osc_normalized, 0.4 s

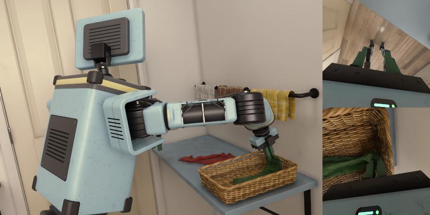R 595 -412 891, 29 -12 -95, 87 -37 31, 6. L 346 49 942, 1 0 -100, -12 -99 0, 49. Base. Camera -435 -911 1352, 65 74 -17, 73 -67 -13

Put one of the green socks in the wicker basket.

[0.025, -0.010, -0.033, -0.014, -0.022, 0.000, 0.87, 0.000, 0.000, 0.000, 0.000, 0.000, 0.000, 0.11, 0.000, 0.000, 0.000]
